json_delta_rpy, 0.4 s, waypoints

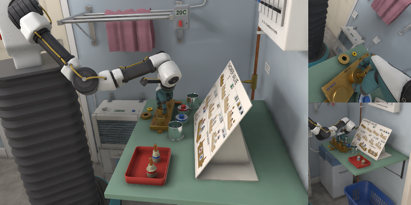R 462 -364 63, 0 0 -100, 24 97 0, 44, tips 15 17 124, 24 76 125, 7 77 125, -10 40 64, -21 40 58. Base. Camera 10 -1321 592, 36 83 -43, 90 -42 -7

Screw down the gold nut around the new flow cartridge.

{"arm": {"position": {"x": -0.4, "y": -0.2, "z": 0.6}, "rotation": {"roll": 0.1, "pitch": -0.3, "yaw": -46.5}, "grip": 0.31, "thumb": {"thumb_x": 2.0, "thumb_y": 19.3, "thumb_z": -3.6}, "index": {"index_x": -0.9, "index_y": -11.0, "index_z": -1.0}, "middle": {"middle_x": -0.9, "middle_y": -11.2, "middle_z": -2.1}, "ring": {"ring_x": 0.0, "ring_y": -0.1, "ring_z": -4.3}, "little": {"little_x": 0.0, "little_y": 0.0, "little_z": -2.7}}, "base": {"forward": -0.2, "left": -0.1, "turn_left": -0.1}}
